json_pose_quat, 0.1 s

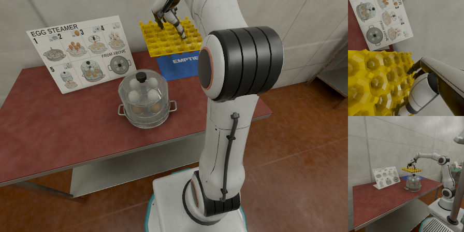R 755 -59 240, 24 -40 -89, 86 52 0, 85, tips 21 -5 177, 22 139 178, 9 64 89, -15 61 80, -31 59 72. Base. Camera 13 136 566, 58 -16 -80, -27 -96 0
{"arm": {"position": [0.755, -0.059, 0.240], "rotation": [0.209, 0.478, 0.845, -0.117], "gripper": 0.085, "thumb": [0.021, -0.005, 0.177], "index": [0.022, 0.139, 0.178], "middle": [0.009, 0.064, 0.089], "ring": [-0.015, 0.061, 0.080], "little": [-0.031, 0.059, 0.072]}, "base": [0.000, 0.000, 0.000]}

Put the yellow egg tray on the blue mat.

{"arm": {"position": [0.784, -0.101, 0.222], "rotation": [0.214, 0.477, 0.844, -0.121], "gripper": 0.070, "thumb": [0.021, 0.015, 0.179], "index": [0.022, 0.117, 0.181], "middle": [0.009, 0.065, 0.089], "ring": [-0.015, 0.062, 0.079], "little": [-0.030, 0.059, 0.072]}}
